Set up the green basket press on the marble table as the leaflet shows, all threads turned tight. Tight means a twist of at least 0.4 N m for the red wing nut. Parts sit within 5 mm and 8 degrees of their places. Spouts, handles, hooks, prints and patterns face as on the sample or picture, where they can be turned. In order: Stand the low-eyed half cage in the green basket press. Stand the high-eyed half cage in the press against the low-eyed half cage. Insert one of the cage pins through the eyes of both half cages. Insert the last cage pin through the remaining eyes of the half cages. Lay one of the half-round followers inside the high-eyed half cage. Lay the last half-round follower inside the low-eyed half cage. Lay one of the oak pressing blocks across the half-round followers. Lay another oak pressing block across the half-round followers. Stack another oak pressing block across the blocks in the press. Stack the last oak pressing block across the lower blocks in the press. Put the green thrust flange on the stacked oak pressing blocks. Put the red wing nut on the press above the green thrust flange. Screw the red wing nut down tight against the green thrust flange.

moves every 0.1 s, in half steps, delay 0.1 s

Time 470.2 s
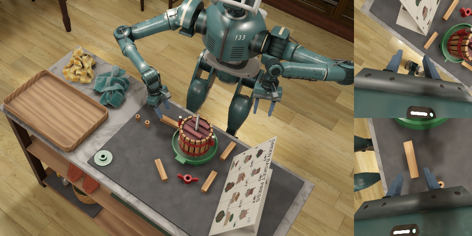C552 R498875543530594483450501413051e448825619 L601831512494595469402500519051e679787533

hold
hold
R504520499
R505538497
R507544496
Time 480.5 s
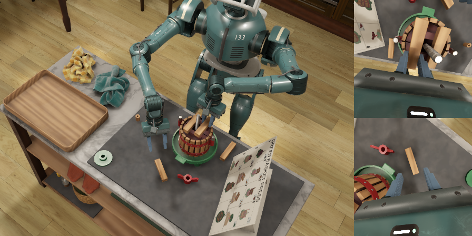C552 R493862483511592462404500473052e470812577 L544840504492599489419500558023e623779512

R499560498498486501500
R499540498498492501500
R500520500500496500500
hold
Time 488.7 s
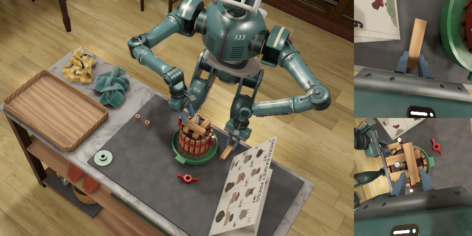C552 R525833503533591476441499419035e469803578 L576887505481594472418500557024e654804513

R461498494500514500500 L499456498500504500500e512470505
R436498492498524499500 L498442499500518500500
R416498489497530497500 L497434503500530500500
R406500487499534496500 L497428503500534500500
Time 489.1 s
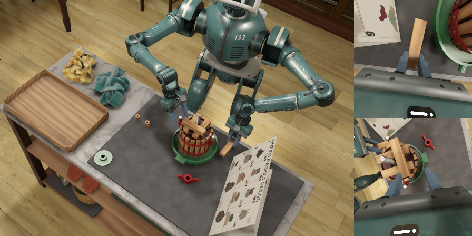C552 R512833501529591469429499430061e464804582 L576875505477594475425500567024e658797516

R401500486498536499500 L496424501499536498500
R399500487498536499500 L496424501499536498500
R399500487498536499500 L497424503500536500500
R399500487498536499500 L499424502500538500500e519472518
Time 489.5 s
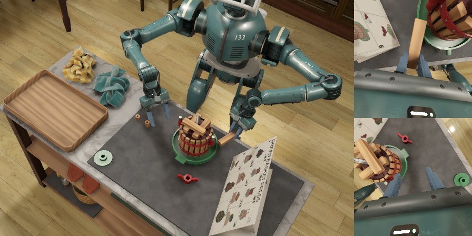C552 R492833498522590462414500449061e460804587 L575860505472594481444500583024e663792519

R401500486498534499500 L499424502500538500500
R399498485496534499500 L497424503500538500500
R399500487496536501500 L494426502499538498500
R402502488498536501500 L490430503499536498500
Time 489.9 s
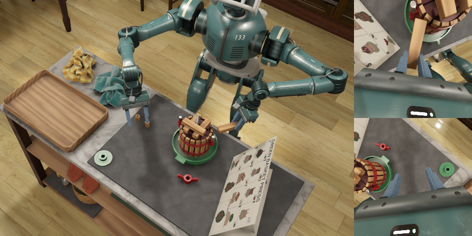C552 R467833495510589455403500478061e456803592 L574841506467594491473500596024e666786522

R406506487498536499500 L485438506500536500500
R412516488496536499500 L475448507500538500500
R423526491496536501500 L465456507500538500500
R434540492496536501500 L454470508502538499500e452478482
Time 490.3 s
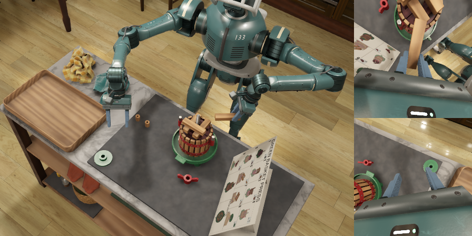C552 R450835492500588452400500501061e456803592 L570830507466594499498500600024e663784521

R447550493496536501500 L445482510500538500500
R457564495496536501500 L435492513500536500500
R468576496496536501500 L431502512500536500500
R477588500498536501500 L435512511500536500500
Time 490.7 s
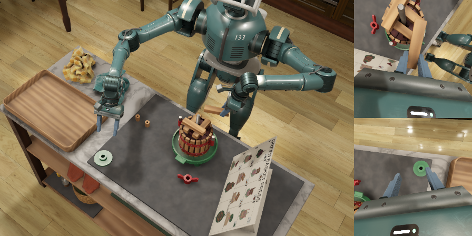C552 R439847491486586451404500529061e456807592 L558826510467594509527500596024e651780516

R485590500498534501500 L442522509500536500500
R490582501497530503500 L458530497501534502500
R492570500497526503500 L473532482501528502500
R494552500498520501500 L484524477500520500500
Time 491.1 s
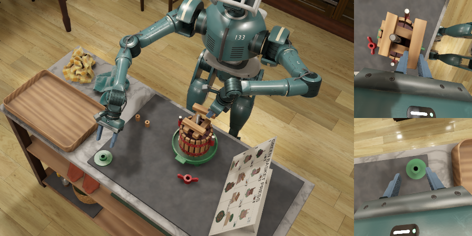C552 R435868491472585455415500553061e458817591 L546832509471594519553500585023e635784511

R496534499500512500500 L489514482498514501500
R496516501500506500500 L494506491
hold
hold
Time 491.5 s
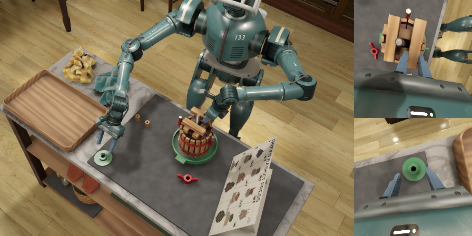C552 R434873491469585457419500558061e460819589 L544834506472594520558500581023e632785510

L497508495
L493516489
L492518492
L495514497501500502500
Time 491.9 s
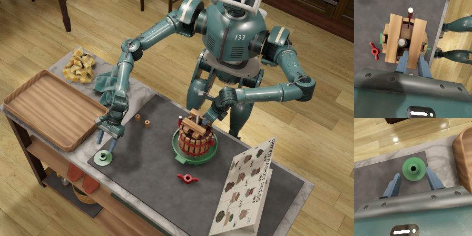C552 R434873491469585457419500558061e460819589 L543836505472594520558501581023e632786510

L499512498
L501510498e504498501
L500506500
hold
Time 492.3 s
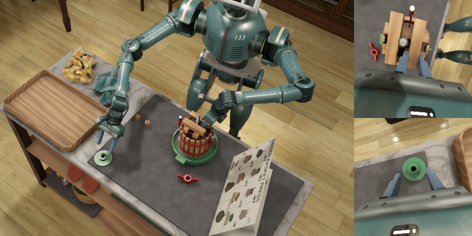C552 R434873491469585457419500558061e460819589 L543839505471594520558501581023e631787510

hold
hold
R499514496 L500500500500500500511
R496528493
R493534489
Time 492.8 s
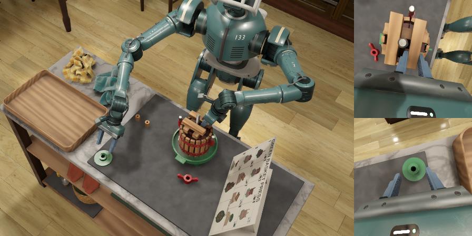C552 R434875491469585457419500558061e461820588 L543839505471594520558501581033e631787510

R491534488
R493534487
R492530492 L500498500
R494524493 L502484499
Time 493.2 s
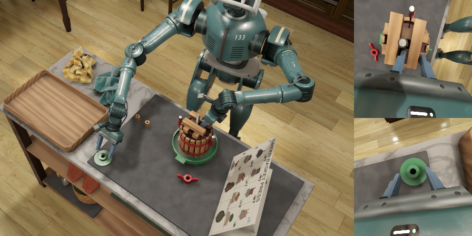C552 R433882488470585457419500558061e464822585 L543839505471594520558501581034e631787510

R496520493 L502470499
R497512497 L501468498
L501474498
L500484500
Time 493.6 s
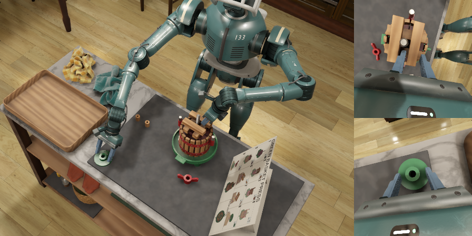C552 R432886487469585457419500558061e468824582 L543834505471594520558501581034e631785510

hold
hold
R500500500500500500460
R500500500500500500460
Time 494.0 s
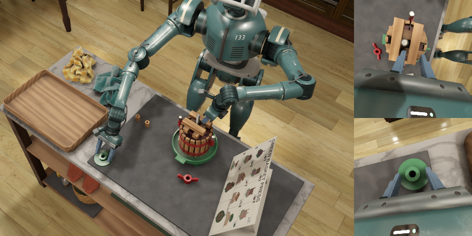C552 R432886487469585457419500558061e467824582 L543832505471594520558501581034e631784510

R500500500500500500460
R500500500500500500460
R500500500500500500460
R498500501501500502466
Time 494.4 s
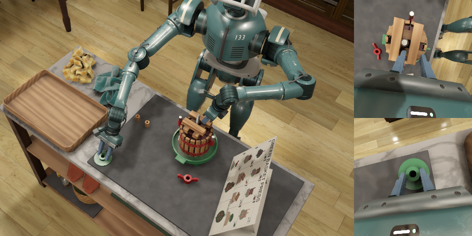C552 R432886487469585457419500558034e467824582 L543832505471594520558501581034e631784510

hold
hold
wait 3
R496500499
hold
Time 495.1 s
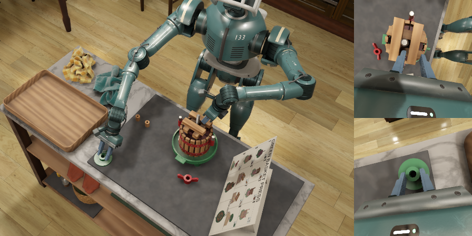C552 R432886487469585457419500558034e468824582 L543832505471594520558501581034e631784510

hold
R500500500
R500496500 L499498498500498500526
R502482501500500500500 L497486490500494500500
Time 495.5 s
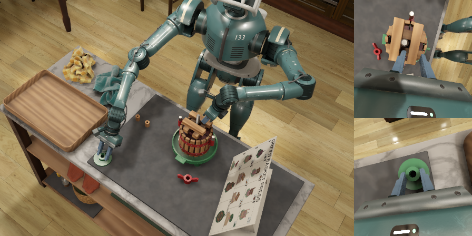C552 R431886487469585457419500558034e468824582 L543832505471594520558501581034e631784510

R508464506 L493474479500492500500
R524452523498496501500 L484476455500488500500
R542450543500492500500 L478484431500482500500
R554450556500490500500 L472492416499480498500
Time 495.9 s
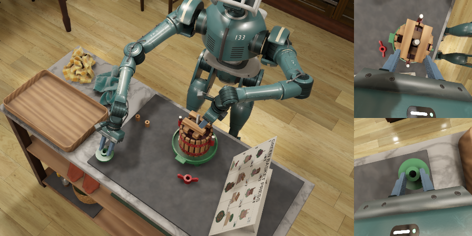C552 R436878492470585456417500556034e459821591 L540827494469594517550500587060e626783510

R562448562500488500500e450472571 L468498407499478498500
R565448566500486500500 L467512405500476500500
R565446566500488500500 L469526407498474501500
R564446564499488498500 L475550420498472501500
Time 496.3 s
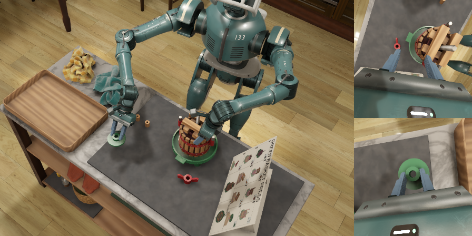C552 R450867507474585454412499548034e450816606 L533829474467594512533500594060e611787511

R564444564499488498500 L479572435498470501500
R569444558500486500500 L486588456498472499500
R573442551500486500500 L492596475498474499500
R580440537500486500500 L496600486498476501500e504538493
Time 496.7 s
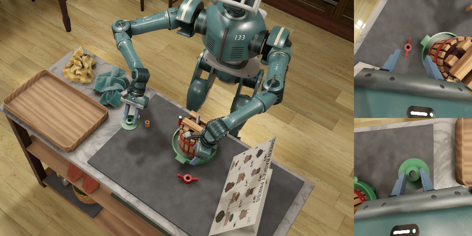C552 R462856518478585452409500540034e447813614 L530845464466594506515500599060e604793511

R585440523500486500500 L500600492500478500500e505538497
R588438504500486500500 L498590494500482500500e502540499
R588440489500486500500 L497578497498484501500e501536498
R589442477500486500500 L499556498498488501500e502526499
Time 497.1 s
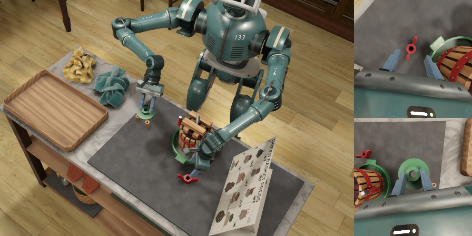C552 R483842522484585450405499530034e448807609 L529867462466594499498500600060e604804510

R587444469500488500500e528472433 L502540499500492500500e498520501
R586444465498488499500e534464431 L499520498e499510502
R586446465498488499500 Le499500502
R584448466500488500500
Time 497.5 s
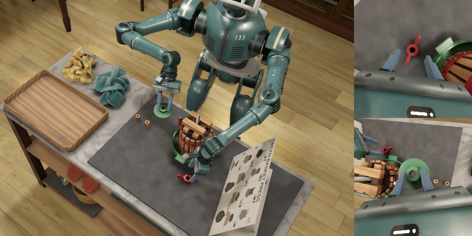C552 R502831514489585448402500521034e455800594 L529873462466594498494500600060e604807510

R582446464500488500500
R574452468498488501500
R563458473498490501500
R549468481498492501500
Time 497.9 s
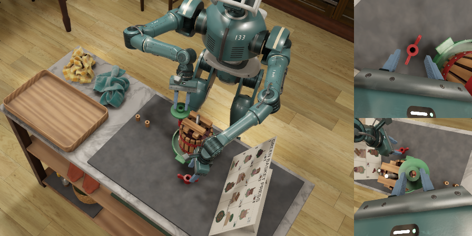C552 R517822508493585448401500513034e463795584 L529873462466594498494500600060e603807510

R534478487
R517488494
hold
hold
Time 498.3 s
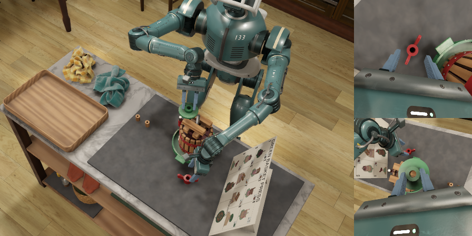C552 R523818505494585447401499511034e469792579 L529873462466594498494500600060e603807510

R516498498
R535500493499500498500
R546502492
R544504493
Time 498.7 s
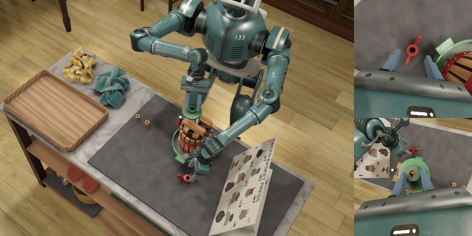C552 R529819504495585447401500511034e473792575 L529873462466594498494500600060e603807510

R528510495
R514514498
R504516501
R502512499
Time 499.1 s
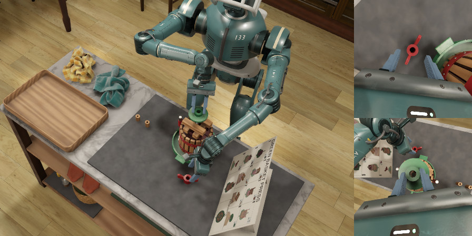C552 R534822503495585447401500511034e476793573 L529873462466594498494500600060e603807510

R500512500
R501516502
R498524501
R498528501
